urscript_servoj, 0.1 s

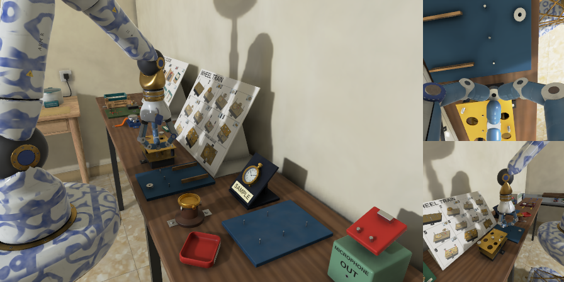R joints -28 14 3 120 -1 47 -110, 380 189 952, -1 -1 -100, -78 62 0, 13, tips 0 -14 132, 13 7 133, -12 7 133. Torso joints 522. Base. Camera 189 -604 1303, 39 84 -38, 90 -43 -1
servoj([-0.4873, 0.2398, 0.0541, 2.0967, -0.0234, 0.8161, -1.9143])
rq_move(232)
set_thumb([0.000, -0.014, 0.132])
set_index([0.013, 0.007, 0.133])
set_middle([-0.012, 0.007, 0.133])
set_torso([0.522])
set_base([0.000, 0.000, 0.0000])

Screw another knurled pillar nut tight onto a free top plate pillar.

servoj([-0.4529, 0.2925, 0.1030, 2.0227, -0.0436, 0.8335, -2.1505])
rq_move(255)
set_thumb([0.000, -0.011, 0.130])
set_index([0.008, 0.005, 0.129])
set_middle([-0.008, 0.004, 0.130])
